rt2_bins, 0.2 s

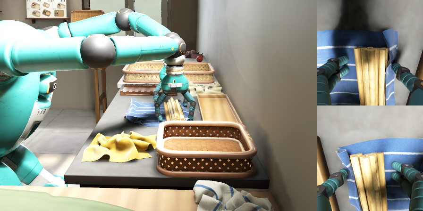R 615 -99 18, 2 0 -100, -100 0 -2, 86, tips 0 -53 145, 12 50 146, -12 50 146. L 602 69 17, 1 0 -100, 100 -1 1, 85, tips 0 52 146, 12 -50 146, -12 -50 146. Base. Camera 609 -1269 391, -4 96 -27, 100 4 0

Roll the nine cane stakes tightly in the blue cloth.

0 127 128 128 128 128 128 63 128 127 128 128 130 128 128 129 128 127 128 128 128 127 128 64 128 128 128 128 126 128 128 126 128 128 128 128
